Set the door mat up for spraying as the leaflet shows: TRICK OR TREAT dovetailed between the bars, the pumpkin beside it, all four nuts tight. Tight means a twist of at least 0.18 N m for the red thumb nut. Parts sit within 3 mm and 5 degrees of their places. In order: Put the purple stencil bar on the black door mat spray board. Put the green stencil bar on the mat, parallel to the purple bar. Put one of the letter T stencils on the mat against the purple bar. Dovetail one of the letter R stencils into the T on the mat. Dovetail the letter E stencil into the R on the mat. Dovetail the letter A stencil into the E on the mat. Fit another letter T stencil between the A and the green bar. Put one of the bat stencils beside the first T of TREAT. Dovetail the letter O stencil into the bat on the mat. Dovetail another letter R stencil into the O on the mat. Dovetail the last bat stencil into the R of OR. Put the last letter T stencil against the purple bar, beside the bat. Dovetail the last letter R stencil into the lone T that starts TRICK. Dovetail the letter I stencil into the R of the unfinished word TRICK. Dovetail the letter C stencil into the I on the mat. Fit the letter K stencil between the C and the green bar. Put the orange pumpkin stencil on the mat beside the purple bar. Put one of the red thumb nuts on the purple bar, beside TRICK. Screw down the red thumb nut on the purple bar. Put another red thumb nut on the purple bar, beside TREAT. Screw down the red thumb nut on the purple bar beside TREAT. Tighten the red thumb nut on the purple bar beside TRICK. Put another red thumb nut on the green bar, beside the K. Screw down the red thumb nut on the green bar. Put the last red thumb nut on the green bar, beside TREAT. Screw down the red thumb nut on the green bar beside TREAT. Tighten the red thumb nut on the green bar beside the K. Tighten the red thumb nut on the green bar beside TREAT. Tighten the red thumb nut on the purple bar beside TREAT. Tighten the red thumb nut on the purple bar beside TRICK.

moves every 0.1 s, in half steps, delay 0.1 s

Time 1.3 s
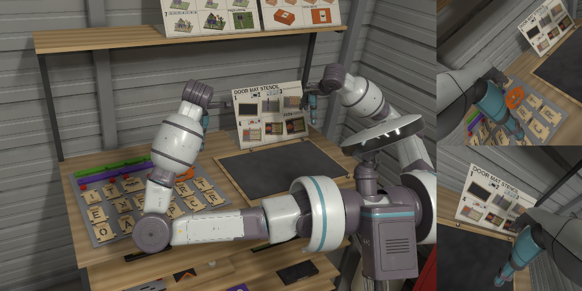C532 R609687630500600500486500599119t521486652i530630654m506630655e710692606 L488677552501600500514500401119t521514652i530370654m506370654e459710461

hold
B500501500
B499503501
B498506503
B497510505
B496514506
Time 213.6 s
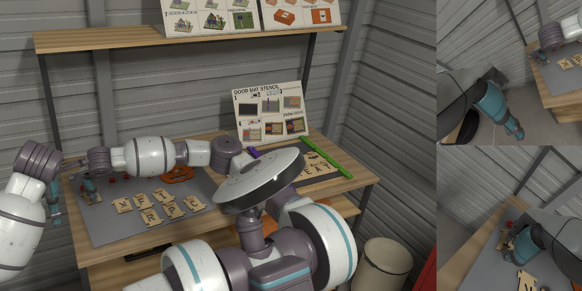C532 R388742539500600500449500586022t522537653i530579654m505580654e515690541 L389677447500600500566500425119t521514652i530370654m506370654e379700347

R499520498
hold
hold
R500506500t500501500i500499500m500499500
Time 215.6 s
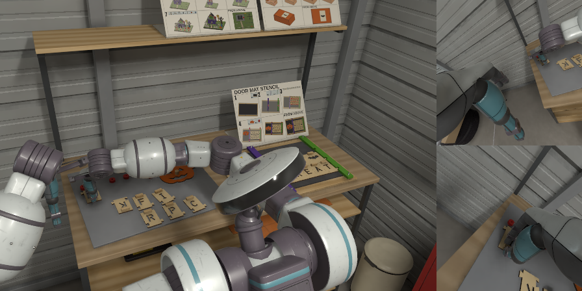C532 R388742540500600500449500586006t522544653i529570654m506570654e515690541 L389677447500600500566500425119t521514652i530370654m506370654e379700347

R535448511499490498500
R547470516500482500500
R566488523500474500500
R585496528499466498500e605504553
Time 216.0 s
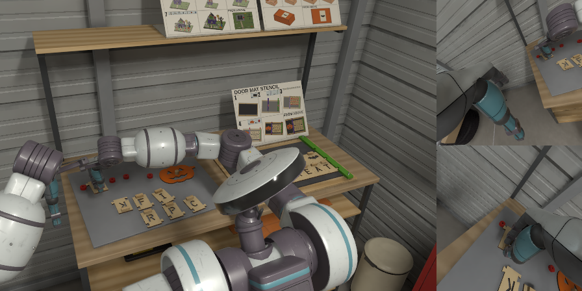C532 R397732542500600501441499581006t522544653i529570654m506570654e523685546 L389677447500600500566500425119t521514652i530370654m506370654e379700347

R597500532497464499500e619508554
R601498532498464501500e622512547
R604502532497464499500e623518540
R602498533499464498500e620520532
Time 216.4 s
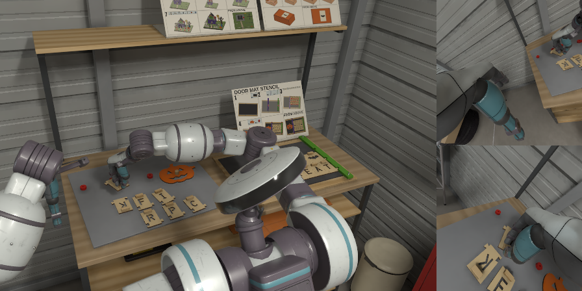C532 R417731548500600501422499562006t522544653i529570654m506570654e547687557 L389677447500600500566500425119t521514652i530370654m506370654e379700347

R602504533499464498500e621524525
R601502532497464499500e618520517
R602500533497464499500e618518510
R602502533497464499500e610520503
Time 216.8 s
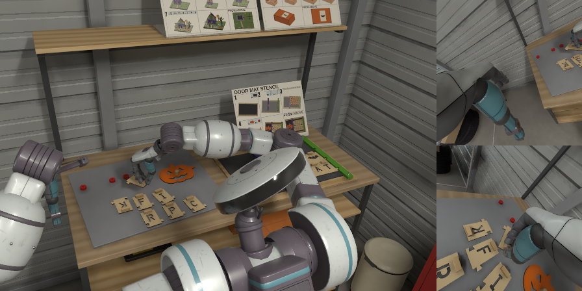C532 R439732555500600501408499540006t522544653i529570654m506570654e573691563 L389677447500600500566500425119t521514652i530370654m506370654e379700347

R602500533497464499500e607522498
R601502532496464498500e599520493
R601502535496466498500e594518489
R601500535499466498500e589518485
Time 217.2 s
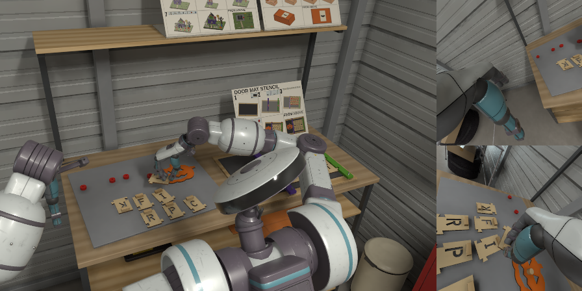C532 R461731562500600501401500514006t522544653i529570654m506570654e597695562 L389677447500600500566500425119t521514652i530370654m506370654e379700347

R602502533499464498500e581520483
R601500532497464499500m501491496e577518481
R601502532497464499500e572518480
R602500533499464498500e565514479
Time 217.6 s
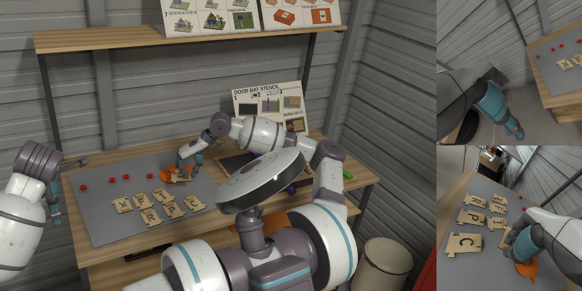C532 R483732569499600501401499488006t522544653i529570654m506570654e616699559 L389677447500600500566500425119t521514652i530370654m506370654e379700347

R602502533498464497500e556512480
R601502535498464497500e547512481
R601500535498464497500e542510481
R602502533498464497500e541504482
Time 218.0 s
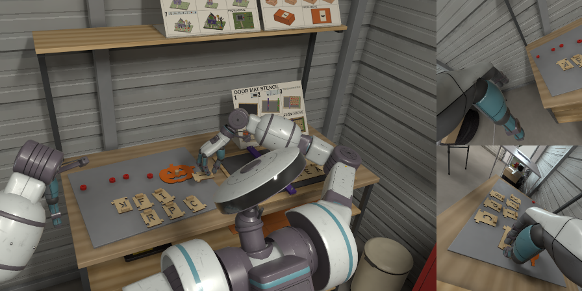C532 R505732576499600501408500462006t522544653i529570654m506570654e629702554 L389677447500600500566500425119t521514652i530370654m506370654e379700347

R602502533499464498500e535504484
R601502532499464498500e535500484
R600500533498464497500e527498486
R601500535498464497500e522498489
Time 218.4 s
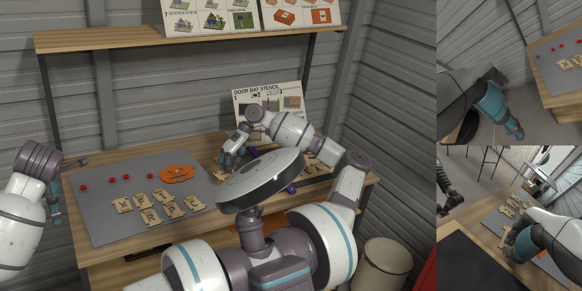C532 R528732582499600501421500439006t522544653i529570654m506570654e639703549 L389677447500600500566500425119t521514652i530370654m506370654e379700347

R601500534498464497500e520498487
R600502533498464497500e519500489
R588502528501466497500e514498492
R573512523500470496500e509502495
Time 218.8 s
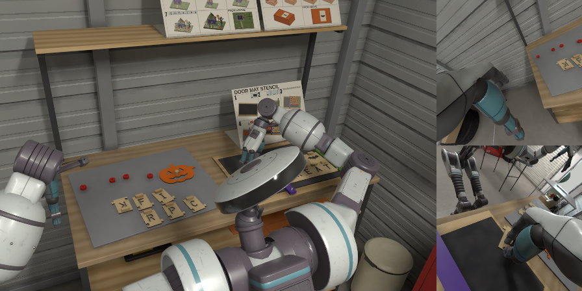C532 R549732589498600500440499420006t522544653i529570654m506570654e644703546 L389677447500600500566500425119t521514652i530370654m506370654e379700347

R547534516500482496500e507506496
R525556510e507512496
R510552505
R504534502
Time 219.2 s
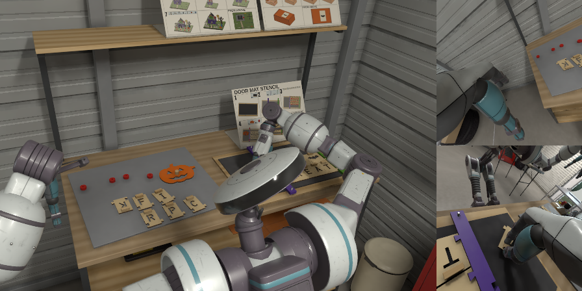C532 R558741592500600500449500414006t522544653i529570654m506570654e647705545 L389677447500600500566500425119t521514652i530370654m506370654e379700347

R502522499
R500516500
R500508500
hold
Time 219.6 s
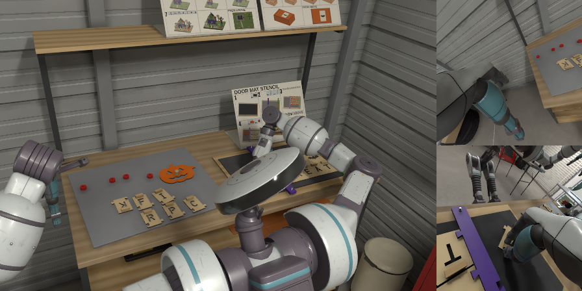C532 R558743592500600500449500414006t522543653i529570654m506570654e647706544 L389677447500600500566500425119t521514652i530370654m506370654e379700347

hold
R501502502
hold
hold
R500502500
R500500500
Ri500484494m500491496
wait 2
Rt501517495i500489496m501493497
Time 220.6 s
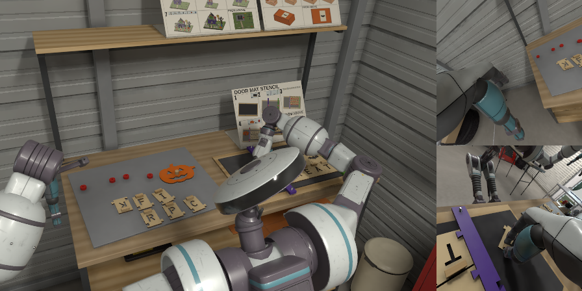C532 R558743592500600500449500414006t522543653i529570655m506570654e647706544 L389677447500600500566500425119t521514652i530370654m506370654e379700347

R500504500t500505499i500497499m500498499
R500508500t500499500i500501500m500501500
hold
Rt500500499i500502500m500501500
Rt500500499m500501500
Rt500498500i500505501m500504500
Rt500494500i500511500m500508500
Rt500493500i500513500
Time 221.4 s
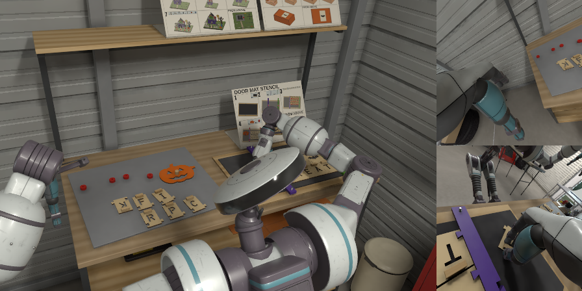C532 R558743592500600500449500414011t522540653i529571654m505572654e647706544 L389677447500600500566500425119t521514652i530370654m506370654e379700347

Rt500496500i500513500m500505500
Rt500500501i500510502m500504501
Ri501508502
R498500501t500502500m501503501
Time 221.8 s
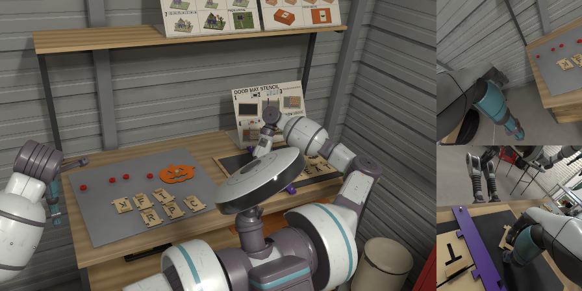C532 R559744592500600500449500414024t521534653i529580653m505578654e647706544 L389677447500600500566500425119t521514652i530370654m506370654e379700347

R498490501i501505502
R500478500
R499468498i500496500m500499500
R499470498500502500500i499494499
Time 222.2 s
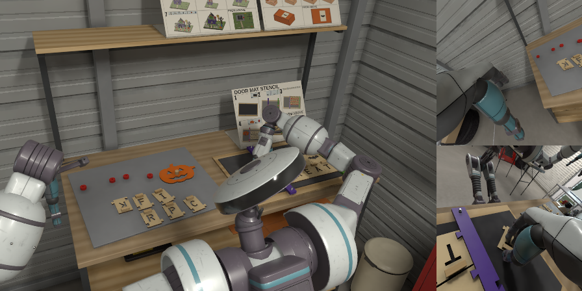C532 R558741592500600500449500414027t521536653i530586655m506581654e647706545 L389677447500600500566500425119t521514652i530370654m506370654e379700347

R500482500500516500500i499494499
R501494502500532500500
R503500501500540500500
R502502499499542503500e540492473
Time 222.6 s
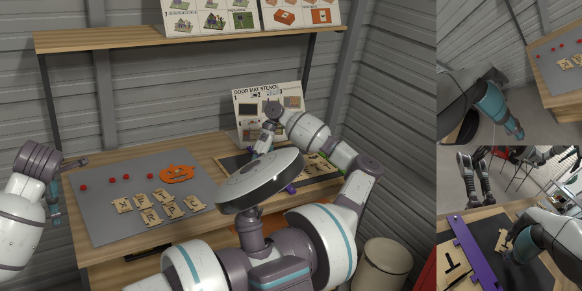C532 R558737592501600500439501421023t521537653i529580655m506580654e649705543 L389677447500600500566500425119t521514652i530370654m506370654e379700347

R499500498499548503500
R499500498501554502500
R500500500501560502500
R502500499501566502500
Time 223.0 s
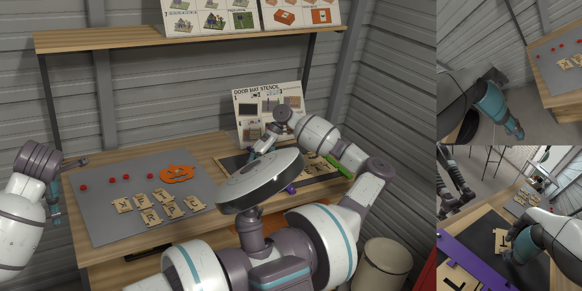C532 R558737592501600500415501447022t521537653i529580654m506580654e658704537 L389677447500600500566500425119t521514652i530370654m506370654e379700347

R502500499501574502500
R502500499501580502500e557480447
R500500500502582503500
R500500500502584503500
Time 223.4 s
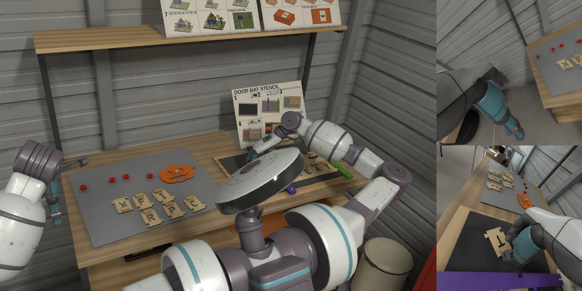C532 R559737592501600499400501499022t521537653i529580654m506580654e669701527 L389677447500600500566500425119t521514652i530370654m506370654e379700347

R499500498503582501500
R500500500503578501500
R500500500504578502500
R500500500503578501500
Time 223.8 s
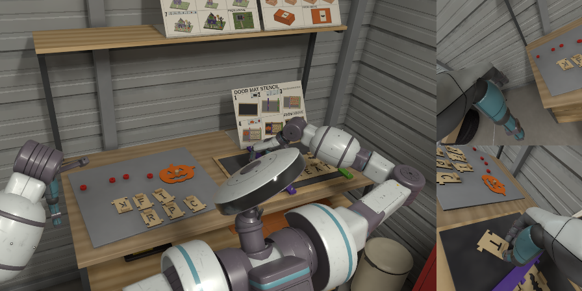C532 R558737592501600499417501556022t521537653i529580654m506580654e675699520 L389677447500600500566500425119t521514652i530370654m506370654e379700347

R499498498503578501500
R498500501503578501500e480496524
R498500501502578499500
R498498501501574497500
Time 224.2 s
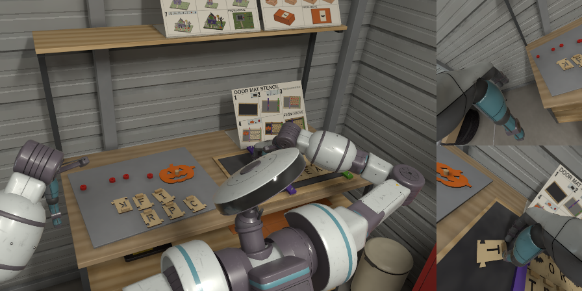C532 R559737592499600499462500592022t521537653i529580654m506580654e674699522 L389677447500600500566500425119t521514652i530370654m506370654e379700347

R498500501502568496500
R500500500502562496500
R500500500501556497500
R498500501501548497500
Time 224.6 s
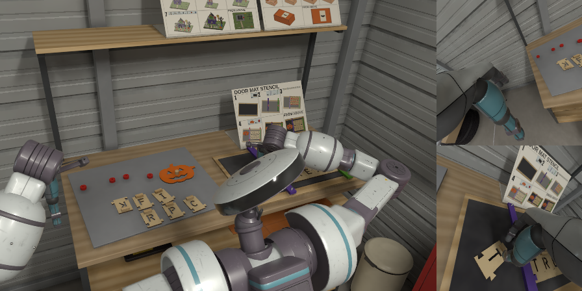C532 R558737592499600500512500599022t521537653i529580654m506580654e665700531 L389677447500600500566500425119t521514652i530370654m506370654e379700347

R498500501501544497500
R500500500501540497500e456498532
R500500500499532498500
R499500498499518498500
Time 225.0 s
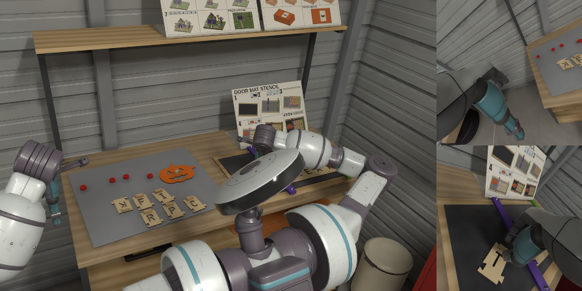C532 R558737592499600501544500590022t521537653i529580654m506580654e657701538 L389677447500600500566500425119t521514652i530370654m506370654e379700347

hold
hold
hold
R499504503
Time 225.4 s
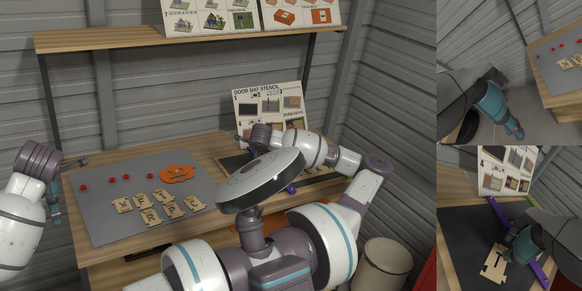C532 R558737592499600500551500586022t521537653i529580654m506580654e654701540 L389677447500600500566500425119t521514652i530370654m506370654e379700347

R498508504499502498500
R496510505
R496510505499502498500
R496510505
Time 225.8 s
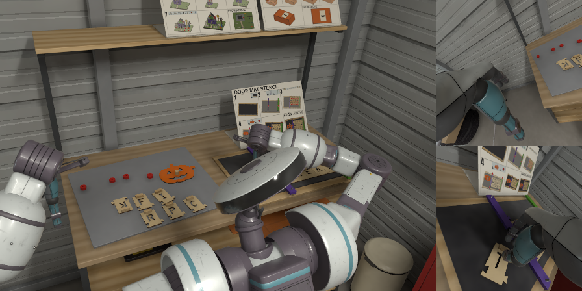C532 R558739593500600500552500585022t521537653i529580654m506580654e653702541 L389677447500600500566500425119t521514652i530370654m506370654e379700347

R495510503500504500500
R497510502
R498510501
R498510501
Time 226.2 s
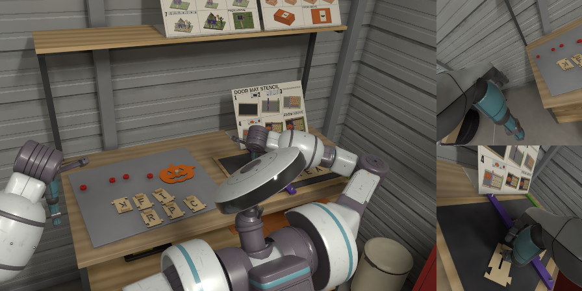C532 R557741593501600500554500584022t521537653i529580654m506580654e652703541 L389677447500600500566500425119t521514652i530370654m506370654e379700347

R498510501
R500508500
R500508500
R500510500
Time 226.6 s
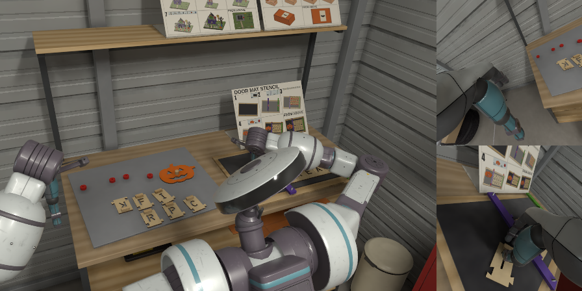C532 R557743594501600500554500584022t521537653i529580654m506580654e652703541 L389677447500600500566500425119t521514652i530370654m506370654e379700347

R500510500
R500500500
hold
hold
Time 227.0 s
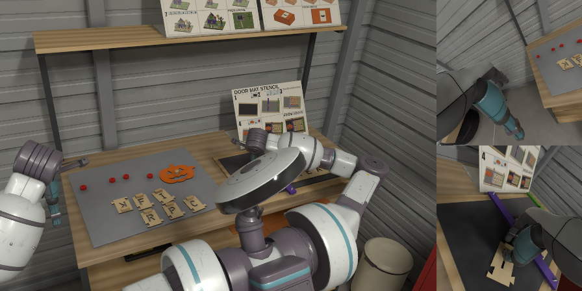C532 R557743593500600500554500584022t521537653i529580654m506580654e652704541 L389677447500600500566500425119t521514652i530370654m506370654e379700347

hold
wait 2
Ri500498500m500498500
Rt500503500i500495500m500495500
hold
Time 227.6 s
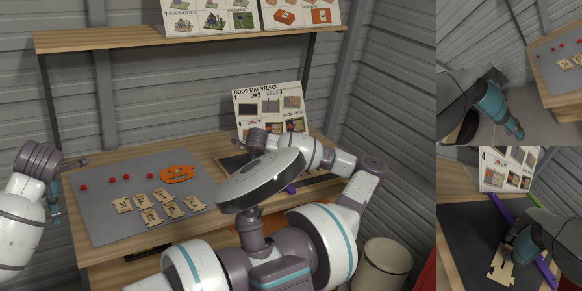C532 R557743594501600500554500584022t521537653i529579654m506579654e652704541 L389677447500600500566500425119t521514652i530370654m506370654e379700347

Rt500504500i500495500m500495500
Rt500504500i500495500m500495500
Ri500495500m500495500
Rt500504500i501500500m499500500
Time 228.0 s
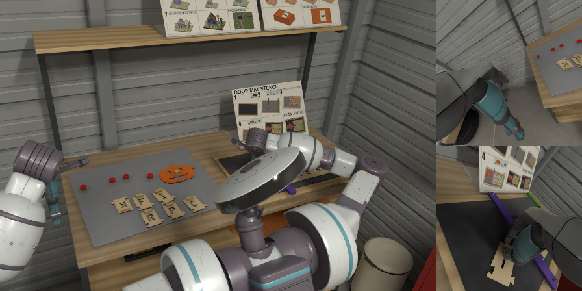C532 R557743594501600500554500584013t522540653i529573655m506574655e652704541 L389677447500600500566500425119t521514652i530370654m506370654e379700347

Rt500499500i500499500m500499500
Rt501509497i500493497m500497498
Rt502518494i499486495m500493497
R501498502t503525491i499483493m500491496
R502484503i500485494
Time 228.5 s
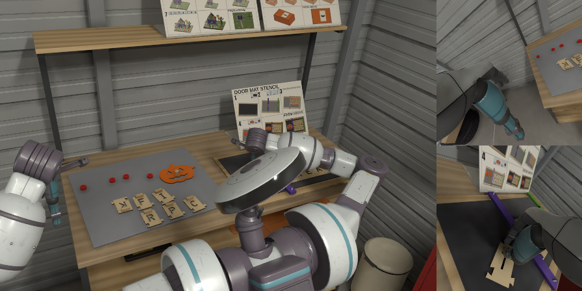C532 R557743594501600500554500584007t522543653i529570654m506571654e652704541 L389677447500600500566500425119t521514652i530370654m506370654e379700347

R502474508500498500500i500484494
R503474517500490500500
R506482529500482500500
R512490542502474499500
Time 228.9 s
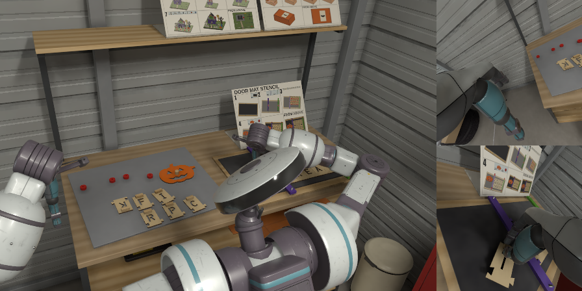C532 R557739596501600499549500587006t522543653i530570654m505570654e652702541 L389677447500600500566500425119t521514652i530370654m506370654e379700347

R512496551500468500500
R512498554500466500500
R512500554501464502500
R512502554501464502500
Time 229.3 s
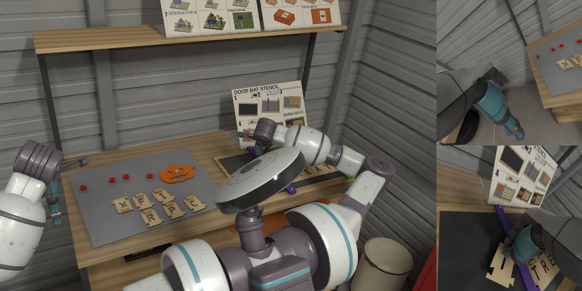C532 R560738607502600499528500596006t522543653i530570654m505570654e656702538 L389677447500600500566500425119t521514652i530370654m506370654e379700347

R513500555501466502500e523492484
R513500555501466502500
R514500554502466503500
R513500555502464503500
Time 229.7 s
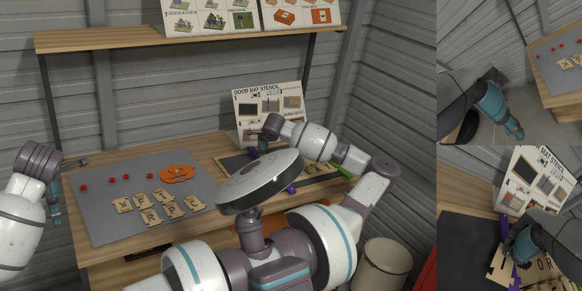C532 R563738619502600499502500600006t522543653i530570654m505570654e660701536 L389677447500600500566500425119t521514652i530370654m506370654e379700347

R513500555501464502500
R513500555501466502500
R513500555501466502500
R512500551501468502500
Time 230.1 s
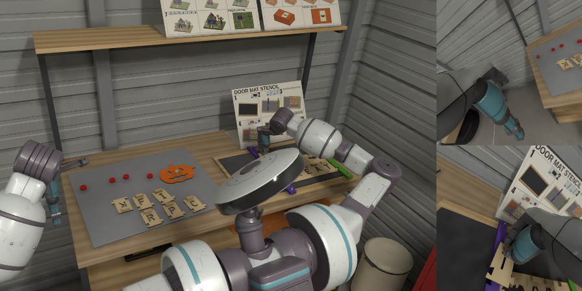C532 R565738631502600500476500597006t522543653i530570654m505570654e660701535 L389677447500600500566500425119t521514652i530370654m506370654e379700347

R509502546501472502500
R507506531501482502500
R505510516501490502500
R501506506
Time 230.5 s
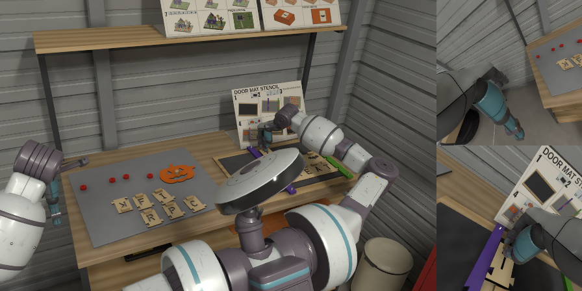C532 R567739639501600500459500591006t522543653i530570654m505570654e658702537 L389677447500600500566500425119t521514652i530370654m506370654e379700347

R501502502
hold
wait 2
R500502500
R498504501497498499500
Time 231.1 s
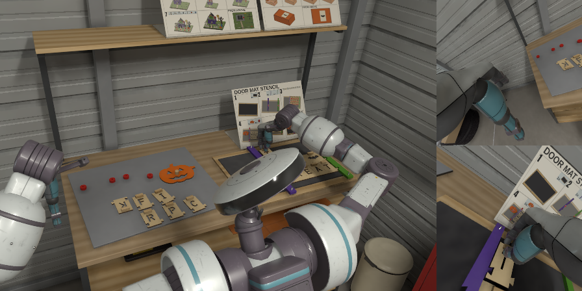C532 R567739640501600501458500591006t522543653i530570654m505570654e659703536 L389677447500600500566500425119t521514652i530370654m506370654e379700347

R498508501
R498510501
R500512500
R500510500
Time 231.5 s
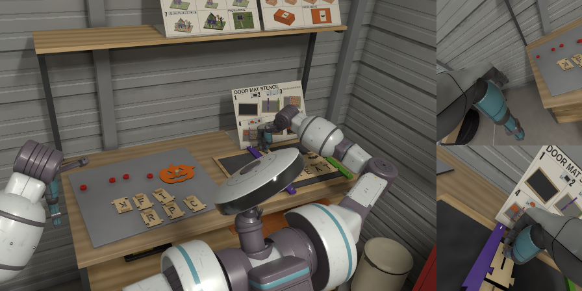C532 R567741640501600499458501591006t522543653i530570654m505570654e658703537 L389677447500600500566500425119t521514652i530370654m506370654e379700347

R500510500
R500508500
R500506500
R500504500
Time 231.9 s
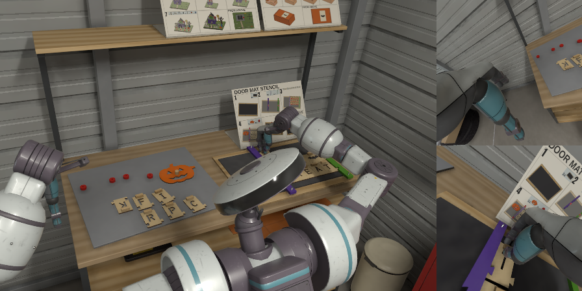C532 R567743640501600499458501591006t522543653i530570654m505570654e658704537 L389677447500600500566500425119t521514652i530370654m506370654e379700347

R500504500
R500504500
R500500500
hold
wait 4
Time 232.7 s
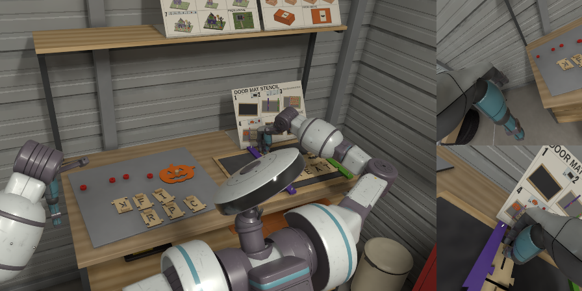C532 R567743640501600500458501591006t522543653i530570654m505570654e658704537 L389677447500600500566500425119t521514652i530370654m506370654e379700347

Rt501519493i500487495m501494497
Rt500507498i500495498m500498499
Rt500499500i500501500m500501500
hold
Ri500501500m500501500
Rt500499500i500501500
